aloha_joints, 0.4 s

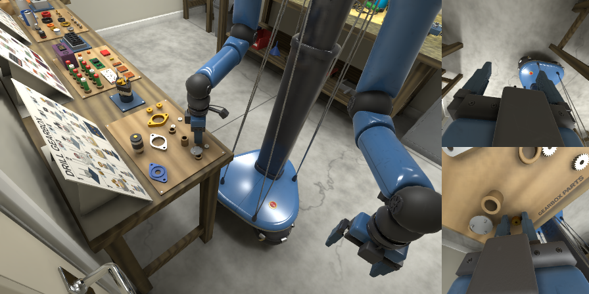R joints -9 -11 100 0 -89 59, 359 -169 823, 0 0 -100, -77 -64 0, 27. L joints 25 14 90 0 -104 -25, 476 404 924, 0 0 -100, 0 -100 0, 94. Torso joints 788. Base. Camera 832 242 1484, -56 -36 -75, -61 79 7
[0.443, 0.238, 1.571, 0.000, -1.808, -0.443, 1.00, -0.166, -0.196, 1.748, 0.001, -1.553, 1.038, 0.29, 0.788, 0.000, 0.000, 0.000]

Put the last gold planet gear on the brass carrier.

[0.443, 0.238, 1.570, 0.000, -1.808, -0.443, 1.00, -0.165, -0.198, 1.750, 0.001, -1.554, 1.028, 0.06, 0.788, 0.000, 0.000, 0.000]
